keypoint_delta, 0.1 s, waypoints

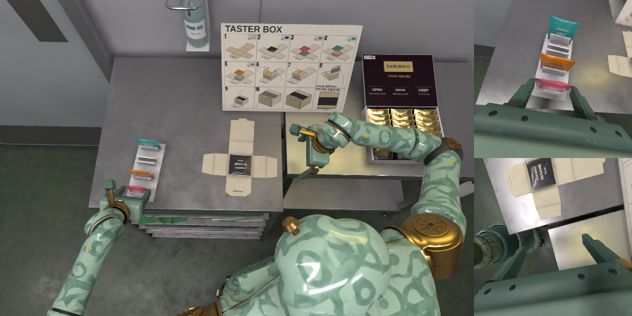R 196 973 371, -26 97 2, 6 0 100, 110. L -308 1014 276, 8 75 66, 99 1 -13, 69. Base. Camera 1934, 0 93 36, 100 0 0

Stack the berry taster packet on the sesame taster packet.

R499499500502501500504501500 L500473500495499500504499499 B500500501
